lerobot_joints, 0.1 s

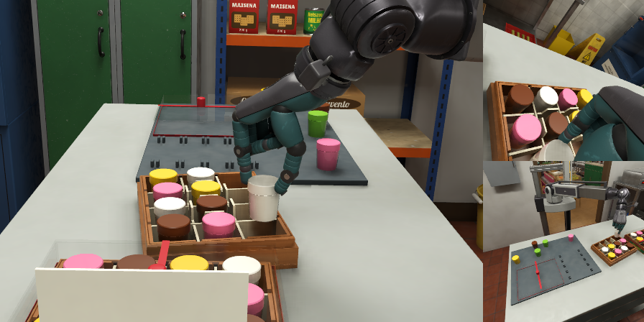R joints -35 95 213 -33 -78 64, 721 361 984, 1 0 -100, 89 -46 1, 15, tips 15 21 122, 15 69 123, 7 33 70, -8 29 64, -17 31 56. Torso joints 621. Base. Camera 669 1034 1240, 11 -94 -33, -99 -12 3
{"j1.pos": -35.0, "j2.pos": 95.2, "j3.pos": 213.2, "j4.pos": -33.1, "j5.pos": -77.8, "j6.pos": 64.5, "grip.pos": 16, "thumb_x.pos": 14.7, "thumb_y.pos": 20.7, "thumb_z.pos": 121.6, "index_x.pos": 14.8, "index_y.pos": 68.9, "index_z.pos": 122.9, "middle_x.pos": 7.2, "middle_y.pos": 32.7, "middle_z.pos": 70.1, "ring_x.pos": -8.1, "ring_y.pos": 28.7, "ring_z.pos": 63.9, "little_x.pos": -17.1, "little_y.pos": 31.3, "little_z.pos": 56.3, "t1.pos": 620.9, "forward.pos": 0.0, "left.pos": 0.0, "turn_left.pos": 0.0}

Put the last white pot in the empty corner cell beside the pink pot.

{"j1.pos": -35.1, "j2.pos": 93.1, "j3.pos": 212.7, "j4.pos": -33.4, "j5.pos": -76.1, "j6.pos": 65.7, "grip.pos": 0, "thumb_x.pos": 17.1, "thumb_y.pos": 42.7, "thumb_z.pos": 115.5, "index_x.pos": 18.3, "index_y.pos": 48.5, "index_z.pos": 118.7, "middle_x.pos": 7.2, "middle_y.pos": 32.8, "middle_z.pos": 70.2, "ring_x.pos": -8.6, "ring_y.pos": 28.8, "ring_z.pos": 62.2, "little_x.pos": -16.8, "little_y.pos": 31.3, "little_z.pos": 56.5, "t1.pos": 620.9, "forward.pos": -0.1, "left.pos": 0.2, "turn_left.pos": 0.0}
